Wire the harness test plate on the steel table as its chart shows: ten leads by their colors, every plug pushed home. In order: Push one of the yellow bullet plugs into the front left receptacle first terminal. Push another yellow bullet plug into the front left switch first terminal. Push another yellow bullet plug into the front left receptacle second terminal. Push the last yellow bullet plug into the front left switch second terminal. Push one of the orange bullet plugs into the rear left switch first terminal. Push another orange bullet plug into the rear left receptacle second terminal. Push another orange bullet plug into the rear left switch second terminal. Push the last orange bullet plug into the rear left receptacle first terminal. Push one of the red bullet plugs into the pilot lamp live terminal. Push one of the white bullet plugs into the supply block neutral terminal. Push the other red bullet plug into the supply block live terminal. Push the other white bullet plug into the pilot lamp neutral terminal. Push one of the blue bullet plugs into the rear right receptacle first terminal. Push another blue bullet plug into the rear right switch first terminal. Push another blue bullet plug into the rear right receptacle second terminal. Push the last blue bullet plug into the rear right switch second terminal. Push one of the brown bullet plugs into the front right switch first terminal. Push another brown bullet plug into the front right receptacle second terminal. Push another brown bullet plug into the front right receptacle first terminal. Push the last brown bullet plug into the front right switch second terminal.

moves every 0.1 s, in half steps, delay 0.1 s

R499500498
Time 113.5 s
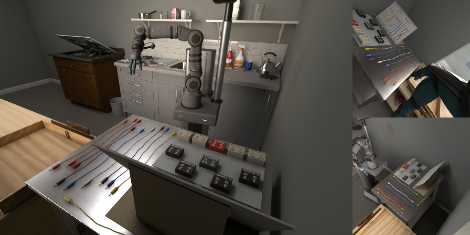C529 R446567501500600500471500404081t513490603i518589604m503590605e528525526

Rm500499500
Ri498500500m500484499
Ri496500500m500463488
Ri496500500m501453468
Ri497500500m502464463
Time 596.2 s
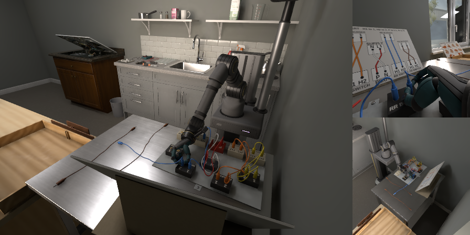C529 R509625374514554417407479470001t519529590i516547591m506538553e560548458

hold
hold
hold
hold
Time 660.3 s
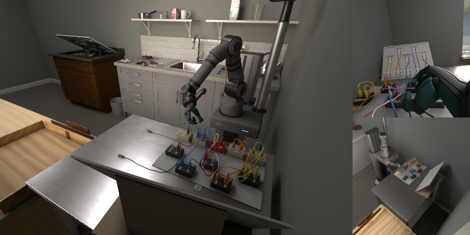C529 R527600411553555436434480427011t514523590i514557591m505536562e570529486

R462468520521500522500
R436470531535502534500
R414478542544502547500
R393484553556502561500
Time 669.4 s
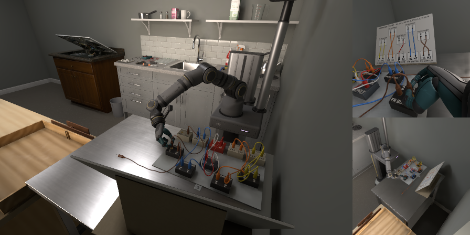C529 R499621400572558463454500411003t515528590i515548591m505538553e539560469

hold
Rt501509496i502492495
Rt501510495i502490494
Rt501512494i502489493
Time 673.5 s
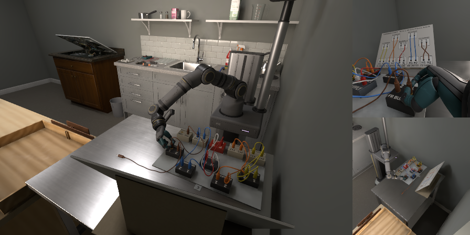C529 R499625400567558453455481413001t520529590i516548591m505538553e537562470

R500514503t496517490
hold
hold
hold
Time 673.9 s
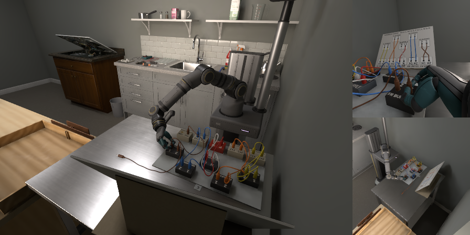C529 R499625400566558452455480413001t520529590i515548591m505538553e537563471

R498508501t498511494i502488493
R498502501t499503499i501497499
R499500498t500499500i499500500
Rt499498500i498501500
Rt499498500i499502500
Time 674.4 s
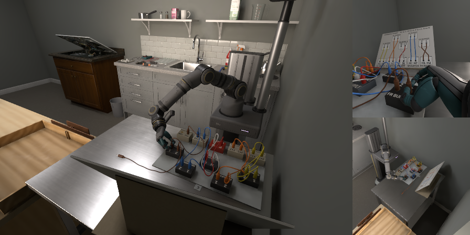C529 R498625400566558453455480413003t520527590i515549591m505538553e537562471

Rt500497500i500503500
R500500500t498494501i499507500m500499502
Rt496494501m500500505
Rt495497500m500500506
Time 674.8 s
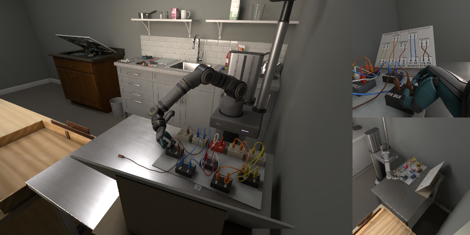C529 R499625400566558453455480413012t518522591i514555591m505537556e537562471

Rm500500505
Rt498501500m500500505
Rt498501500
R494496505t497501500
R482488513t497501500m500500501
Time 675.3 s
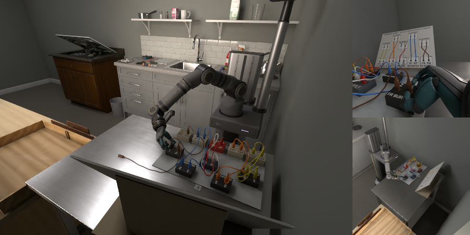C529 R498625400566558453455480413012t516522590i514556591m505537562e537562471

R469474522
R459458529
R463450527t501500500
R474454519
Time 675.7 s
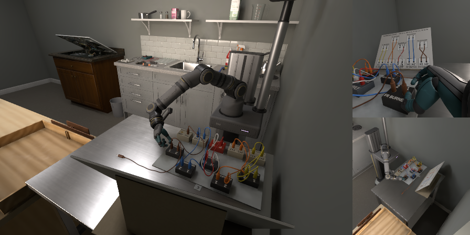C529 R493620404566558453455480413011t513523590i514556591m505537562e536562473

R487468509
R497482502
R498492501499500498500
hold
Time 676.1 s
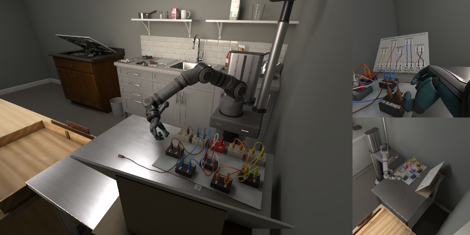C529 R491616405566558453455480413011t514523590i514556591m505537562e536561474

hold
hold
B504500500
B517501500
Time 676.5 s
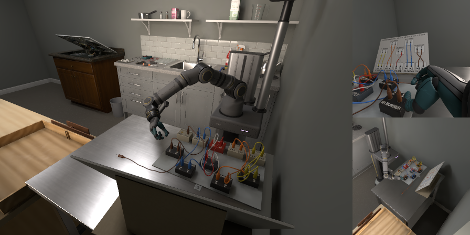C529 R491615405567557452455480413011t514523590i514556591m505537562e536562473

B533502500
B545502500
B546502500
B538501500
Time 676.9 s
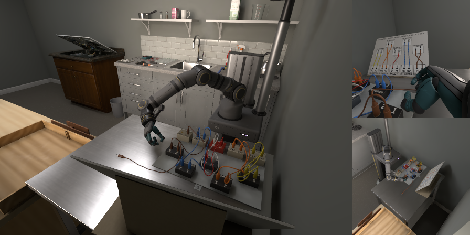C529 R485616390567557452455480413011t514523590i514556591m505537562e530562460

B522501500
hold
hold
hold
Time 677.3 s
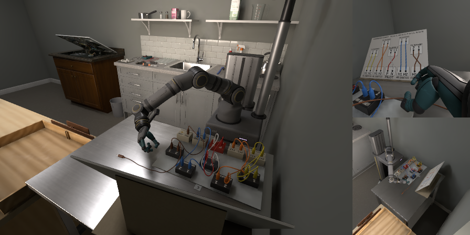C529 R482615386567557452455480413011t514523590i514556591m505537562e527561455

hold
hold
hold
R498492501501500502500
R494482502504500505500
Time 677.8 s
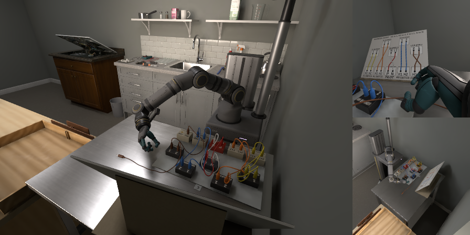C529 R482615386567557452455480413011t514523590i514556591m505537562e527562455

R482470503510502517500
R472464505518502529500
R454468508529504548500
R441478510540506562500
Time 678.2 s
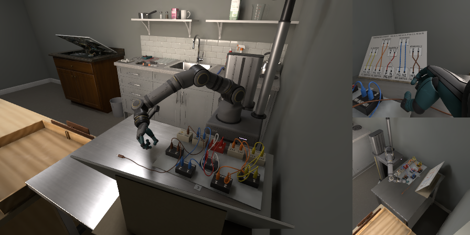C529 R479612387560566456456481412011t514523590i514556591m505537562e530558454

R425486512549508578500
R415490515557510590500
R410494515560510597500
R407494515561510599500
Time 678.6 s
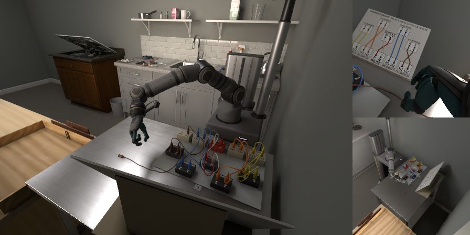C529 R464611390518596479459488409011t514523590i514556591m505537562e536553450

R408496517561510599500
R412500514561510594500
R421512513554508585500
R435526510544506572500
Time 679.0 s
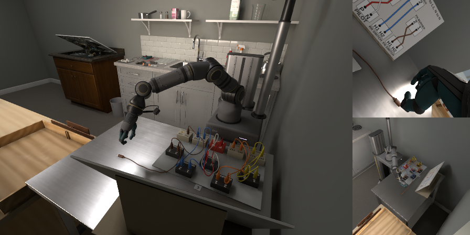C529 R448611393467594511459496409011t514523590i514556591m505537562e543551443

R451546508534504554500
R467560506522504538500
R482560503514502522500
R491548501
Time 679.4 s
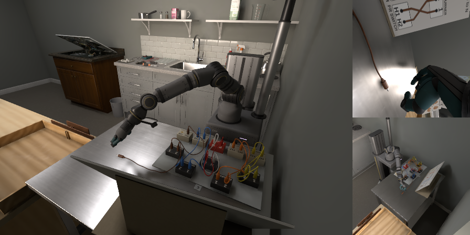C529 R441617395446581525457499410011t514523590i514556591m505537562e544556437

R498530501
hold
hold
hold
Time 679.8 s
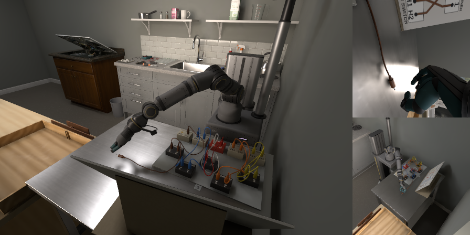C529 R441622395444579526457500410011t514523590i514556591m505537562e544557437

hold
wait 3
R503510498500496500500
R506524498502494499500
R510542497502490499500
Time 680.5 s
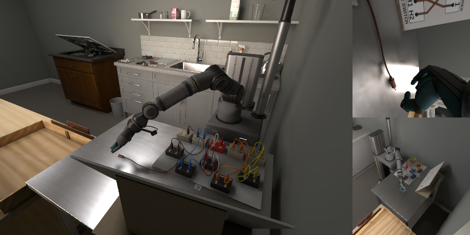C529 R441622394444579526458500409011t514523590i514556591m505537562e543557437

R512554499502490499500
R510552497500492500500
R507542500t500502500i500498500
R503526500t500505500i500496500
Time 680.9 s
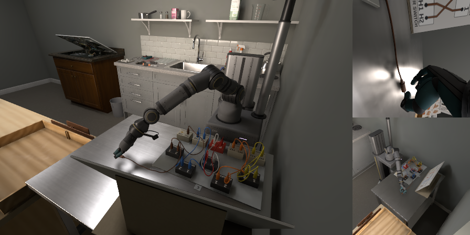C529 R443630394443579524463501407011t514523590i514556591m505537562e540558440

R501518502i500496500
Ri500495500
Ri500495500
hold
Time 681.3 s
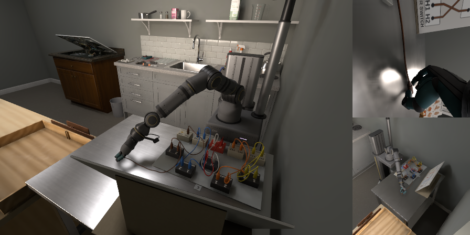C529 R443633394443579523463500407004t514528590i515551591m505537562e539558441

Rt500501500i500495500
Rt500500499i500498499
Rt501506496i501493496m500500498
R498504501t502512493i502489493m500500497
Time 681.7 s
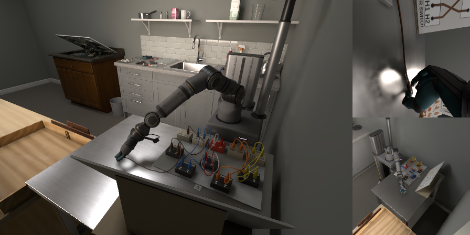C529 R443633394443579523463500407003t514527590i515549591m505537562e539558441

Rt502513493i502488493
Rt502514493i503487493m500500497
hold
Rm500500497
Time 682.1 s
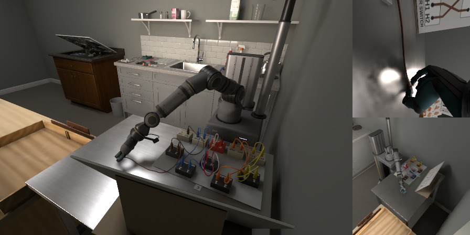C529 R443633394443579523463500407002t514528589i516549591m505537558e539558441

Ri503486493
R498494501
R498478501m500500498e511492495
R498444501e523482491
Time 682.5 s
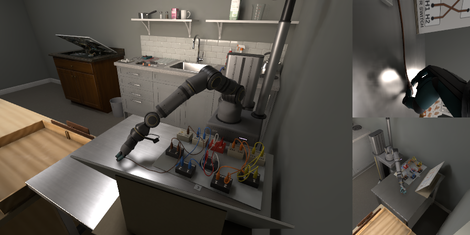C529 R443633394443579523463500407002t514528590i515548592m505537556e539558440

R500398500t502510495i502490494m500500498e537468490
R506358501498500497500t501506497i501494496m500500498e546456496
R513326508495500489500m500501498e547446508
R530326518489500478500
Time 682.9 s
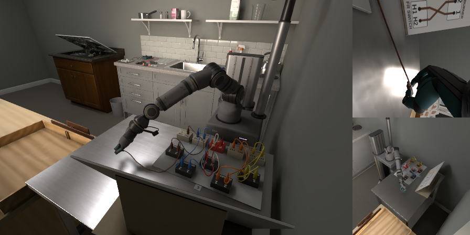C529 R443614394444580522463500407002t515528590i515548591m506537553e545552440

R552346531483502463500t501508497i502493496
R579388549475504442500t501509496i502491495
R607430566467504423500t501511495i502490494
R628464578458504407500t501512494i501489493
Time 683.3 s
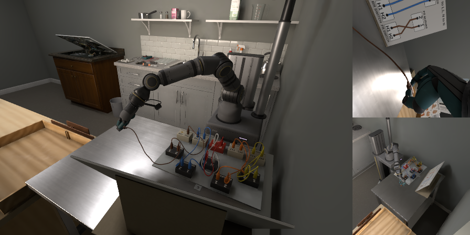C529 R455593400467593513462499408002t515528590i516548591m505538553e550542448

R645486585454504398500t502513493i502487492
R653496589451504390500t502514493i501487491
R658500589449504389500t503514493i500485491
R655502588449504389500
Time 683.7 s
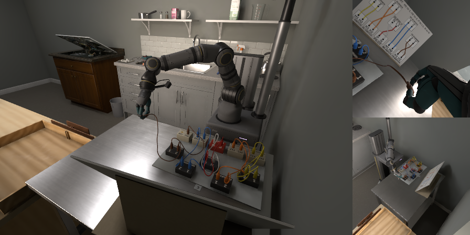C529 R476592412515598491459498409001t514529590i516548592m505538553e553534460

R648502583451504395500
R633508575457504406500e498494528
R610520561464502420500
R584542545473502438500
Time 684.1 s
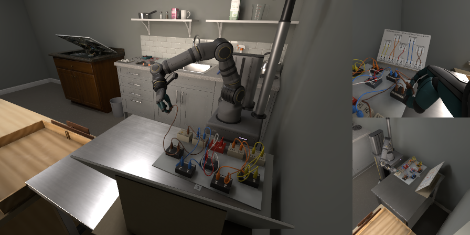C529 R501592424562571467455498411001t514529590i517547592m505538553e554532466

R555572529481500457500
R534594517490500475500
R516610508t503513493i501487491
R507602503499500496500t503511495i501489493
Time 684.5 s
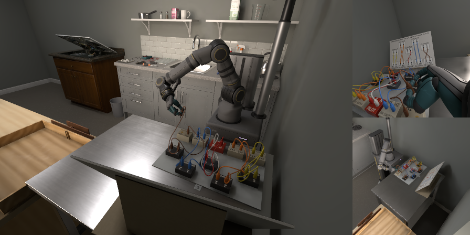C529 R511604429577550460455500411001t514529590i517547592m505538553e547536465

R503580500t503512494i501488492
R502552499t503514493i501486491
Rt503515492i502486490
Rt504513493i502487491
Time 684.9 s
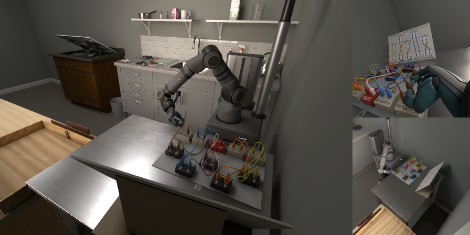C529 R512615429577549460454500411001t514529590i516547592m505538553e541541462

Rt503509496i501491494
Rt502507497i501493496
hold
hold
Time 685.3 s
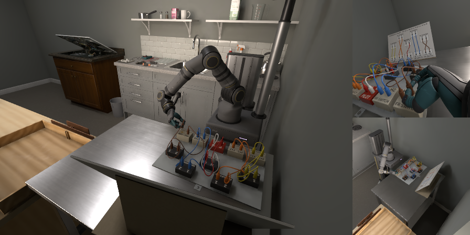C529 R511615429577550460454500411002t516528591i515548592m505538553e541541462

hold
hold
hold
R496508495496500491500
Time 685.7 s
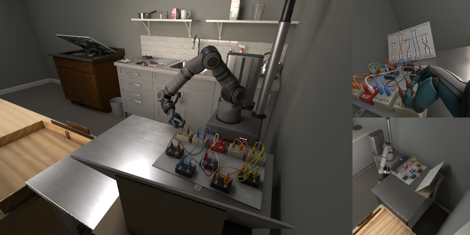C529 R511615429577550460454500411002t516528591i515548592m505538553e541541462

R494516492491500484500
R494520492491500484500
R498518494495500489500
R500514500
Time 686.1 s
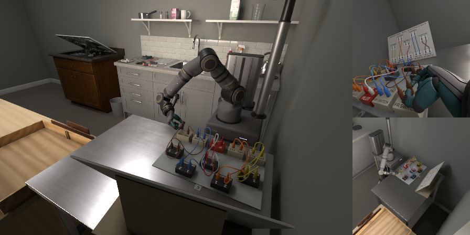C529 R511618428581542459454500411002t516528591i515548592m505538553e537545462

R502510503
hold
hold
R501502502t500508497i502492495
